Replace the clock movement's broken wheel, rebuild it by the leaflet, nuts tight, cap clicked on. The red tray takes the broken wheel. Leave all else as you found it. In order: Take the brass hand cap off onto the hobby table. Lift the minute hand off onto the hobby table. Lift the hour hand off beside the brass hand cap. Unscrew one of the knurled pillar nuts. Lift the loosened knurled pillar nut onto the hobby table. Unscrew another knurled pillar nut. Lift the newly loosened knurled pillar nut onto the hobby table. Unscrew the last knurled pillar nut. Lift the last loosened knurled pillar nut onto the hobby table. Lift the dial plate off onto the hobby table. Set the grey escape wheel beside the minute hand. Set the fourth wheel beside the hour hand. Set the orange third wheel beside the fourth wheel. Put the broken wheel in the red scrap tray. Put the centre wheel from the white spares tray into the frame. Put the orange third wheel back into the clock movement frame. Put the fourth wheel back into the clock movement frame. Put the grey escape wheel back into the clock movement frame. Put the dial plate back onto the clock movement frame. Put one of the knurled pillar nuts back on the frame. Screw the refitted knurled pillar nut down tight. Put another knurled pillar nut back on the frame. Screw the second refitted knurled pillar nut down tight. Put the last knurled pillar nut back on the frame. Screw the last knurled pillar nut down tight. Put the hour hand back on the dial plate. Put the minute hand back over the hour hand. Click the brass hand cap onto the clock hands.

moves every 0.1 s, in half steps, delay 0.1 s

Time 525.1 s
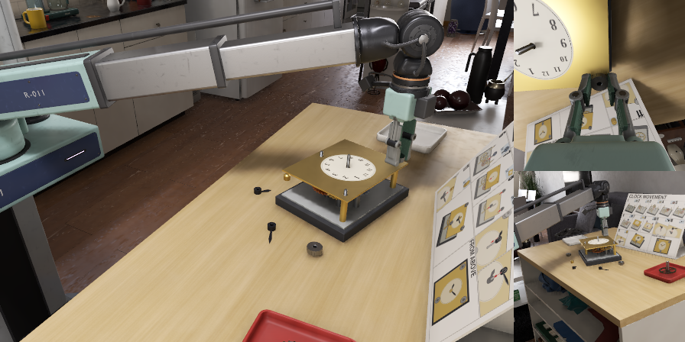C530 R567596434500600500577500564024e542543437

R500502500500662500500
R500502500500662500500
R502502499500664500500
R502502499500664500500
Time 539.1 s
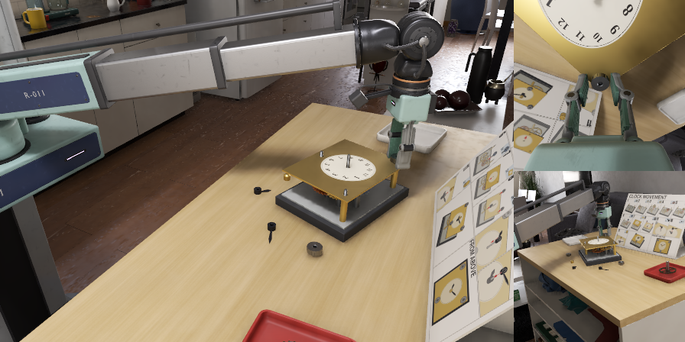C530 R567597434500600500492500600034e542544437

hold
R500500500500452500500
R500500500500406500500
R500500500500368500500
R500500500500354500500
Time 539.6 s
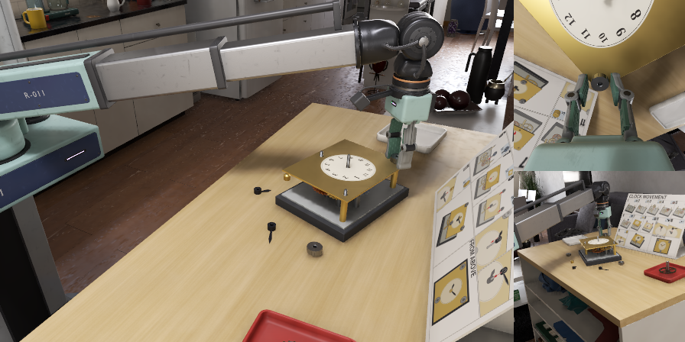C530 R567597434500600500473500596034e542544437

R500500500500350500500
R500500500500348500500
R500500500500346500500
R500500500500346500500
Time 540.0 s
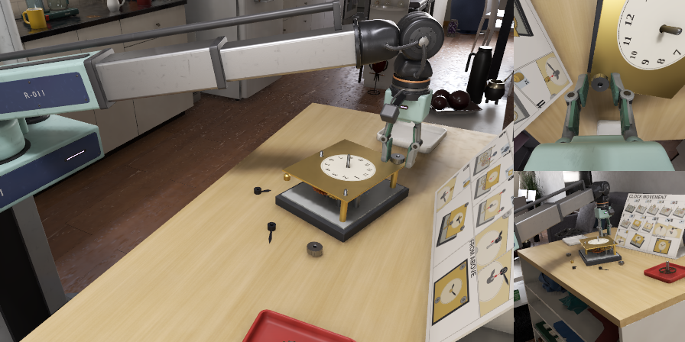C530 R567597434500600500417500555034e542544437

R500500500500346500500
R500500500500348500500
R500500500500348500500
R500500500500346500500
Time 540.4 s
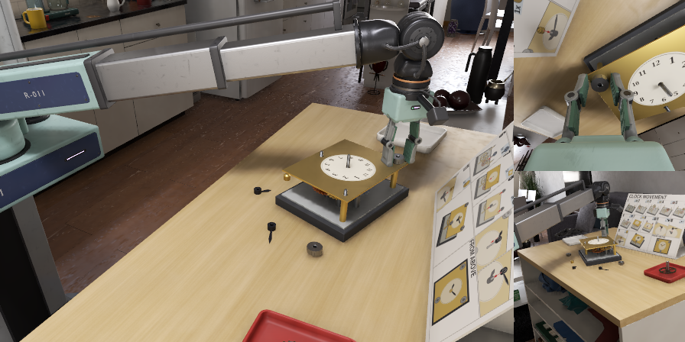C530 R567597434500600500407500464034e542544437

R500500500500346500500
R500500500500346500500
R500500500500348500500
R500500500500348500500
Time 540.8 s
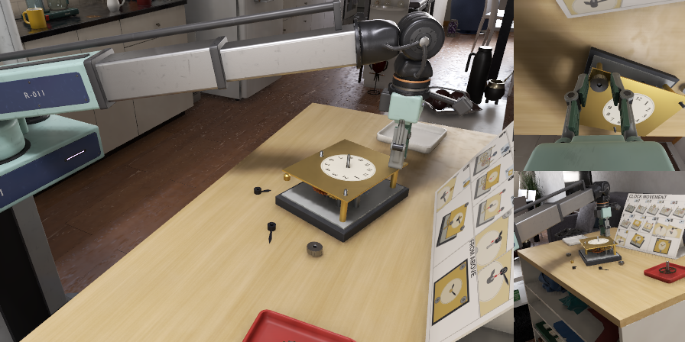C530 R567597434500600500465500406034e543544437

R500500500500346500500
R500500500500346500500
R500500500499346498500
R500500500499346498500
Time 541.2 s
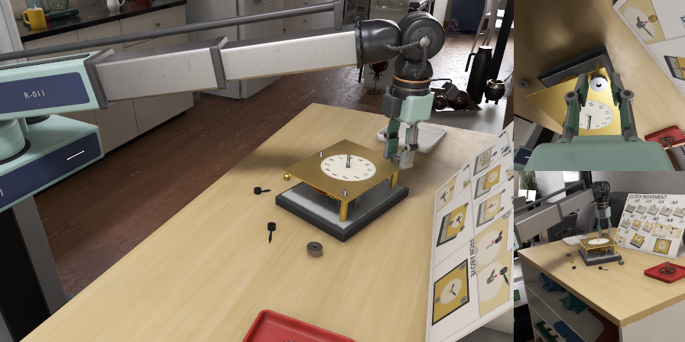C530 R567597434500600500547500412034e543544437

R500500500500348500500
R500500500500348500500
R500500500500348500500
R500500500500346500500
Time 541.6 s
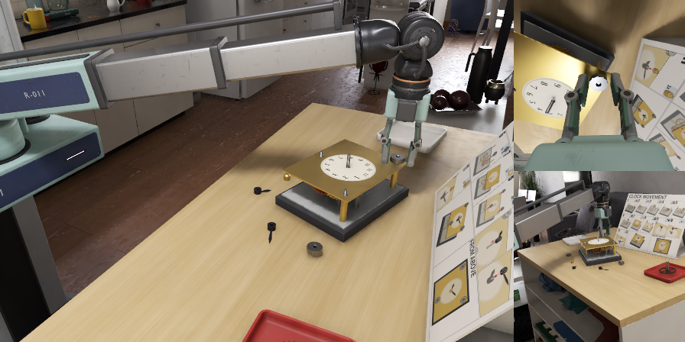C530 R567597434500600500597500477034e543544437

R500500500500346500500
R500500500500354500466
R500500500500394500500
R500500500500440500500
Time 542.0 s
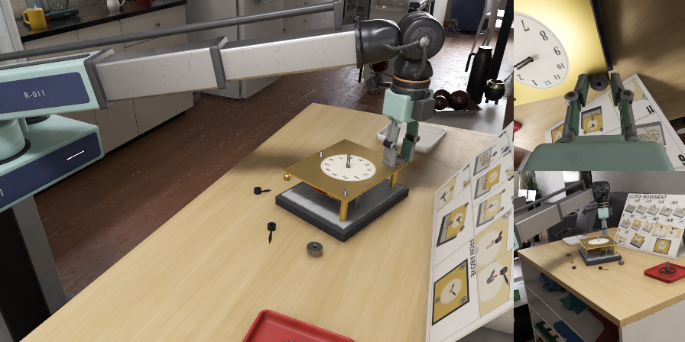C530 R567597434500600500587500548034e543544437

R500500500500474500500
hold
hold
R500500500500508500500
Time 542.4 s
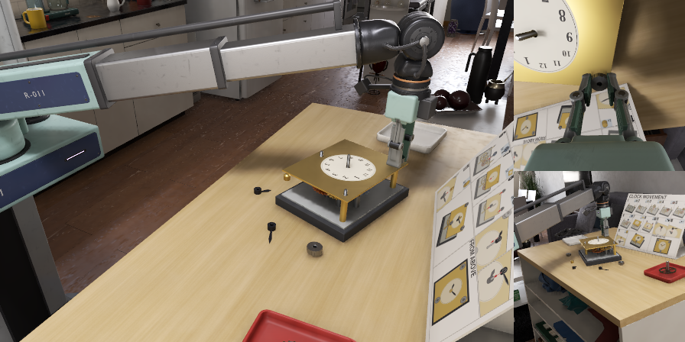C530 R567597434500600500564500577023e543544437

R500500500500550500500
R500500500500598500500
R500500500500636500500
R500500500500654500500
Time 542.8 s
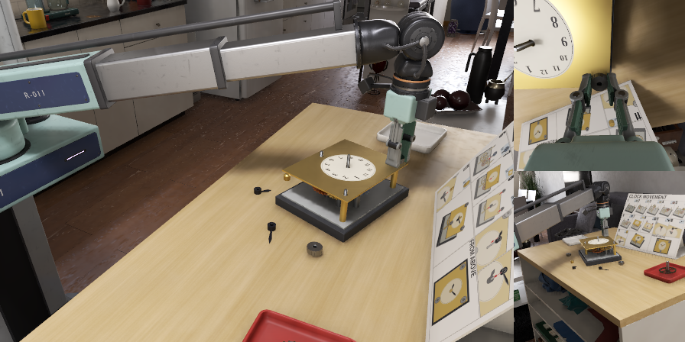C530 R567597434500600500579500561023e543544437

R500500500500660500500
R500500500500662500500
R501500502500662500500
R503500501500662500500
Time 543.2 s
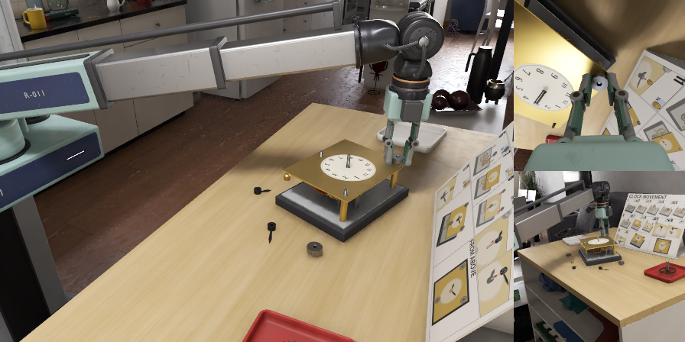C530 R567597434500600500598500480023e542544437

R503500501500662500500
R503500501500662500500
R503500501500664500500
R503500501500664500500
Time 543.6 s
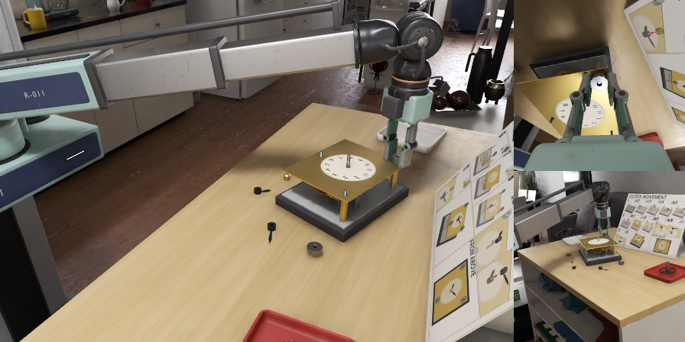C530 R567597434500600500546500411023e542544437

R504500500500664500500
R504500498500662500500
R504500498500662500500
R504500498500662500500
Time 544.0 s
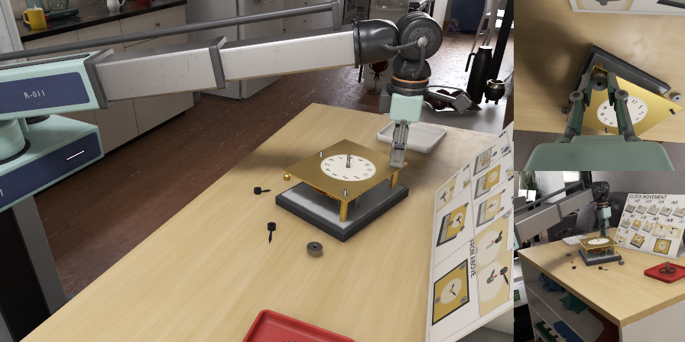C530 R567597434500600500459500409023e542544437

R504500498500664500500
R504500498500664500500
R503500496500664500500
R503500496500654500500
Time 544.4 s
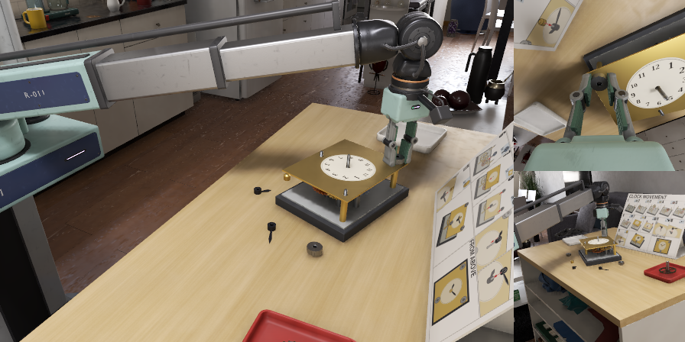C530 R567597434500600500403500476023e542544438

R501500497500614500500
hold
hold
hold
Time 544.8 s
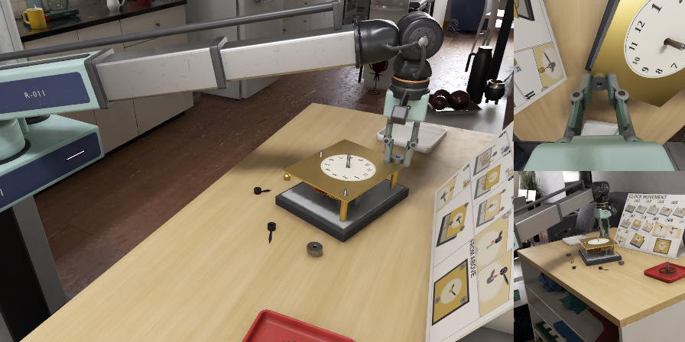C530 R567597434500600500409500542023e542544438

hold
hold
R501500497500540500500
R501500497500572500500
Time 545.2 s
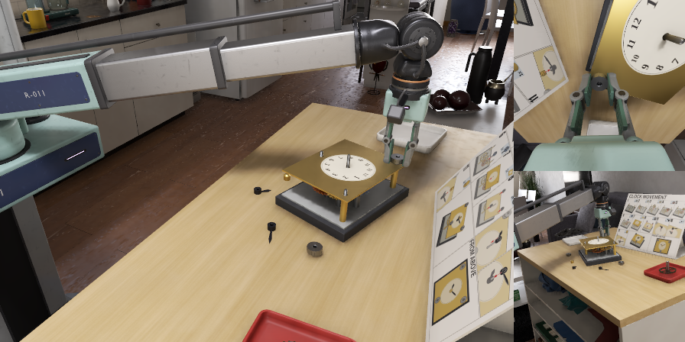C530 R567597434500600500411500545023e542544438

R501500497500570500500
hold
hold
hold
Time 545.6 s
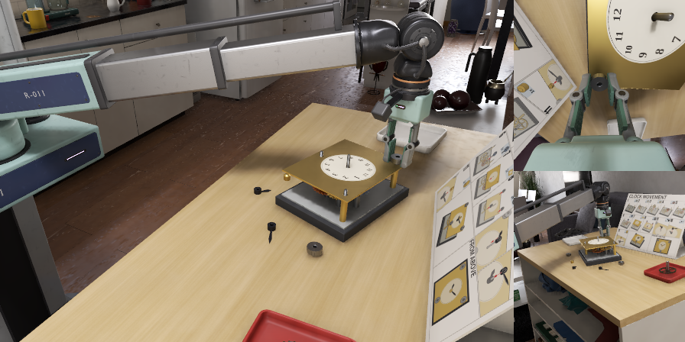C530 R567597434500600500428500569023e543544437

hold
hold
R501498497500504500518
hold
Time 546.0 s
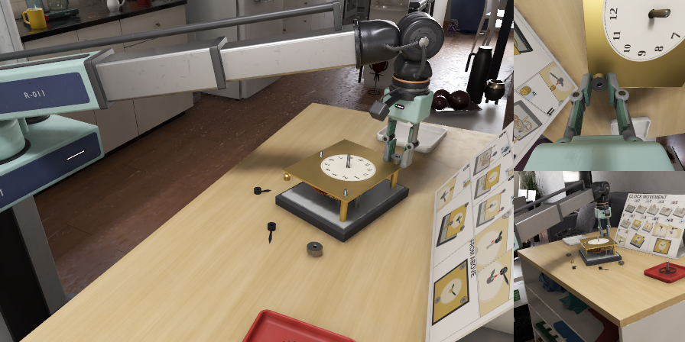C530 R567597434500600500430500571023e543544437

hold
hold
hold
hold
R499484503
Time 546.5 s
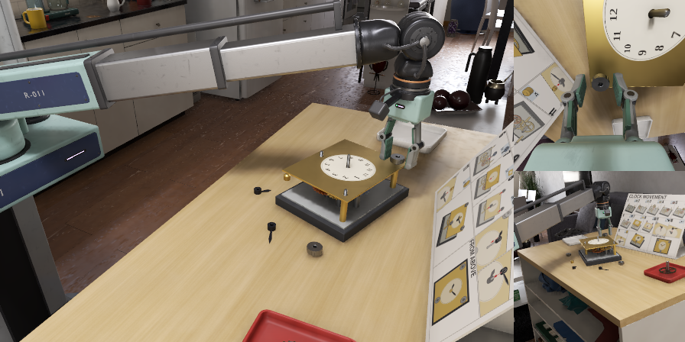C530 R567597434500600500431500572042e543544437

R497468504500496500500
R490456515500480500500
R478456528500458500500
R463470549500426500500
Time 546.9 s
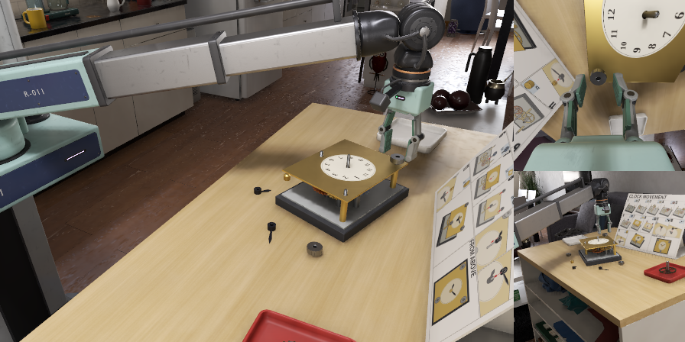C530 R567593434500600500429500570042e542541438

R447488567500396500500
R439504581500376500500
R434510588500366500500
R432512589500364500500
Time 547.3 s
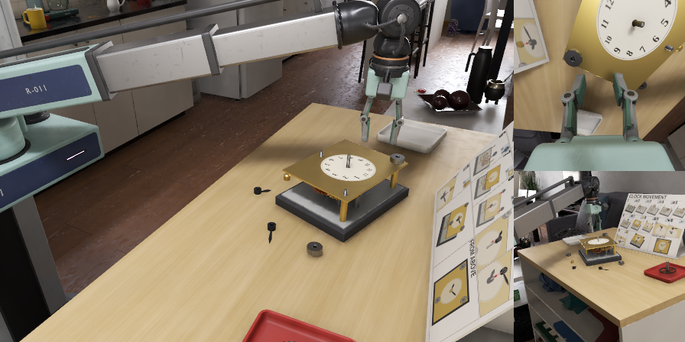C530 R558590445500600500402500520042e535538446

R432512589500362500500
R432512589500362500500
R432512589500360500500
R435518583500360500500
